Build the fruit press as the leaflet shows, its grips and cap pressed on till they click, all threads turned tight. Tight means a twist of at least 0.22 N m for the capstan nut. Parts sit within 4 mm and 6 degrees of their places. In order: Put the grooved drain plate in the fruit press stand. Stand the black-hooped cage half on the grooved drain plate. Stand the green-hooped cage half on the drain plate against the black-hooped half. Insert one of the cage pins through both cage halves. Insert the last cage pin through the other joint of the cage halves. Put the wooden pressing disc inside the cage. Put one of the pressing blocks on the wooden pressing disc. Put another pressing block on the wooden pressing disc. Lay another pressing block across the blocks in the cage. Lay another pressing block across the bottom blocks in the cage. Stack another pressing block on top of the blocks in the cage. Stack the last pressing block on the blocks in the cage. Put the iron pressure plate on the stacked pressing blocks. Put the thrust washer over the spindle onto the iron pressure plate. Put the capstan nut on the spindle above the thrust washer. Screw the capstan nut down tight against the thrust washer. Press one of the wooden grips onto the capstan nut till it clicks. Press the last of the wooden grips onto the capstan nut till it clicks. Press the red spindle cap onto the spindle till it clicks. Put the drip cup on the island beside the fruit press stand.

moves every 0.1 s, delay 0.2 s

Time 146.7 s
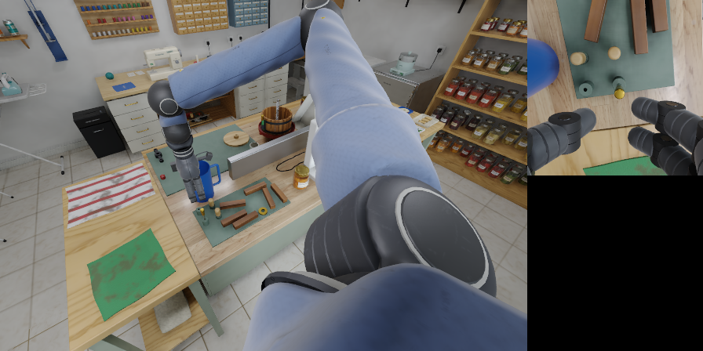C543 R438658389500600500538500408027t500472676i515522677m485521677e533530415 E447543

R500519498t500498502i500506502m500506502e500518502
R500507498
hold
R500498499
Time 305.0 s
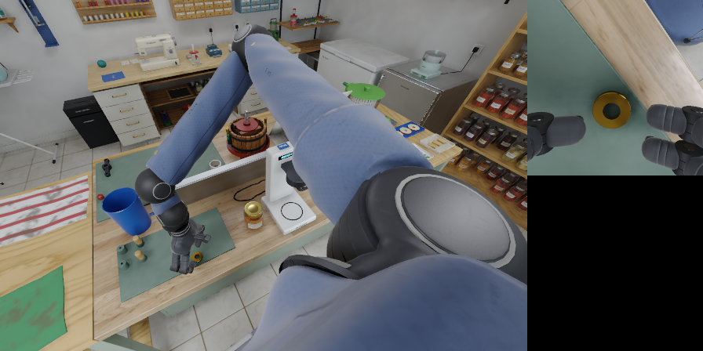C546 R438692336500600500476500403048t500464658i515535660m485534660e494549408 E453546

hold
hold
R503509500
R505518501
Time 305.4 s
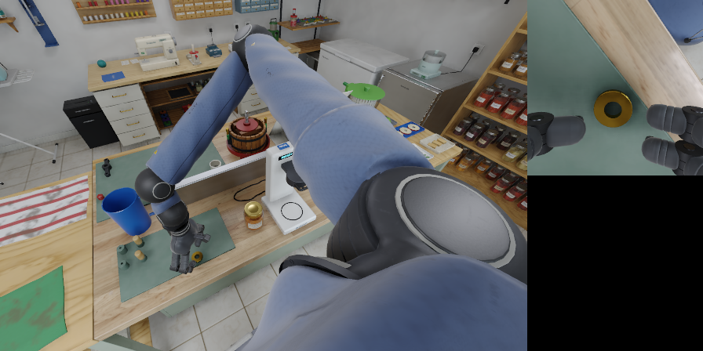C546 R438692336500600500476500403048t500464658i515535660m485534660e494549408 E453546

R504520501e512525505
R501516499500500501500e514527504
R500509499e513521503
R500502499
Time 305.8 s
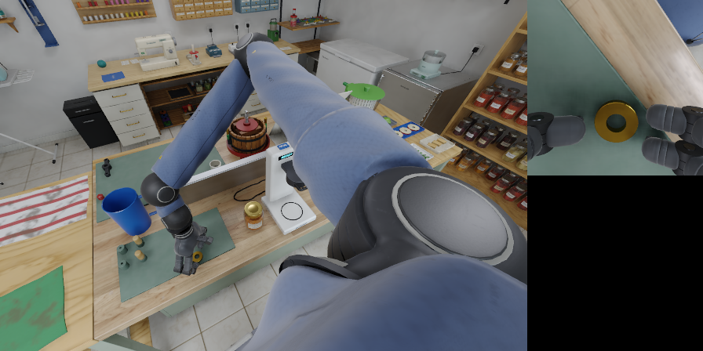C546 R439699337500600500476500403048t500464658i515535660m485534660e497558409 E453546

Rm500501501
hold
Rt500504500i500496501m500497501
Rm500496501
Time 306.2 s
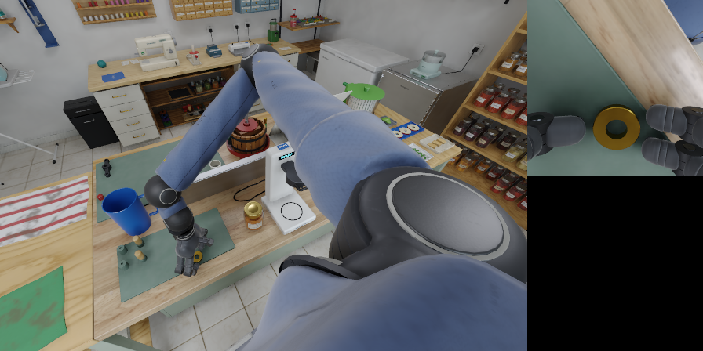C546 R439700337499600500476500403047t500464658i515534659m485534659e498560409 E453546

Ri500496501m500496501
Rt500505501i500496501m500496501
Ri500496501m500496501
Rt500504501i500496501m500496501
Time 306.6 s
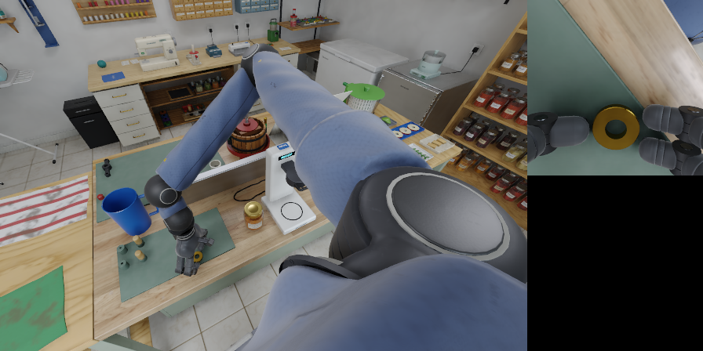C546 R439700337499600500476499403040t500468658i515531659m485530659e498560409 E453546

Rt500503500i500496501m500495500
Rt500503500i500496501m500495500
Ri500496501m500495500
Rt500498500i500501501m500496501
